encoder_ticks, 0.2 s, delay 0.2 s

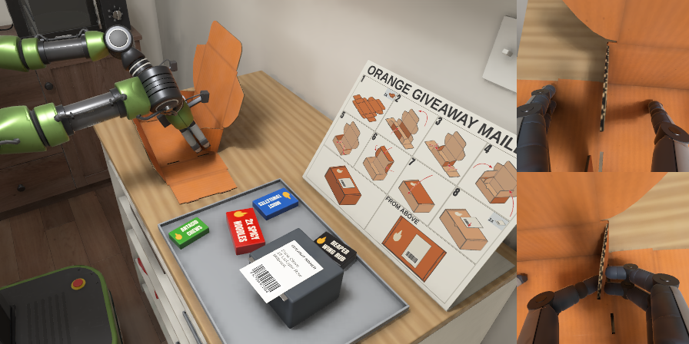R joints -5 3 92 40 -72 81, 573 -119 31, 42 -1 -91, -1 -100 0, 0, tips 0 -8 129, 12 11 131, -12 8 130. L joints -9 1 91 38 -63 78, 575 95 19, 51 3 -86, -1 -100 -4, 126, tips 0 75 145, 12 -74 147, -12 -75 146. Torso joints 731. Base. Camera 331 -964 624, 34 71 -62, 90 -43 1
1994,2084,3092,2501,1233,2972,0,0,-8,129,12,11,131,-12,8,130,1945,2062,3078,2485,1334,2930,126,0,75,145,12,-74,147,-12,-75,146,731,0,0,2048

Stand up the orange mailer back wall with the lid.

1989,2054,3095,2513,1281,2928,0,0,1,125,12,1,126,-12,2,127,1936,2069,3040,2467,1353,2930,118,0,67,148,12,-74,147,-12,-52,153,729,0,0,2048
